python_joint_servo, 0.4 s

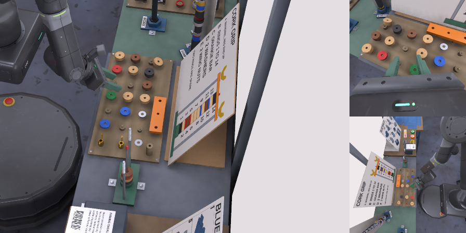R joints 32 54 112 102 41 18, 448 -60 52, 59 38 -71, 54 -84 1, 42. Torso joints 485. Base. Camera 753 -1185 1402, -6 61 -79, 98 18 7
arm.servo_j([0.560, 0.950, 1.961, 1.775, 0.708, 0.314])
arm.gripper.move(0.042)
torso.move(0.485)
base.move(0.000, 0.000, 0.000)

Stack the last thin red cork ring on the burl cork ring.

arm.servo_j([0.395, 0.993, 2.074, 2.049, 0.746, 0.089])
